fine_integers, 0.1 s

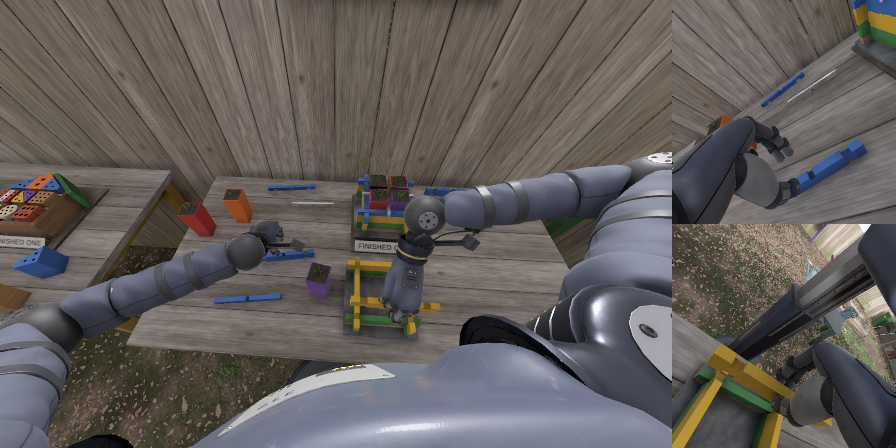R 227 -187 180, 5 13 -99, -92 39 0, 9, tips 14 34 124, 24 57 126, 6 59 125, -10 42 56, -22 42 51. L 494 64 112, 9 -3 -100, -98 18 -9, 28, tips 15 -25 125, 24 -68 126, 7 -68 125, -10 -40 66, -21 -39 60. Base. Camera 121 -18 701, 56 -15 -82, -26 -97 0
22735,-18713,18014,-16650,25239,1175,873,1383,3405,12442,2394,5704,12599,568,5852,12505,-1000,4206,5610,-2194,4206,5084,49410,6396,11249,-19814,23685,-1175,2775,1477,-2529,12461,2388,-6807,12564,682,-6802,12529,-1013,-4005,6588,-2147,-3909,5963,0,0,0

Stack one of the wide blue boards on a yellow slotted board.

22097,-17719,15313,-17489,24698,1210,0,1675,5319,11771,2207,4605,12191,575,5082,12128,-1047,4156,5674,-2142,4164,5110,50834,9282,8146,-19943,23415,-1193,2767,1491,-2555,12465,2386,-6813,12563,683,-6751,12528,-1016,-4010,6595,-2141,-3865,6000,0,1,1
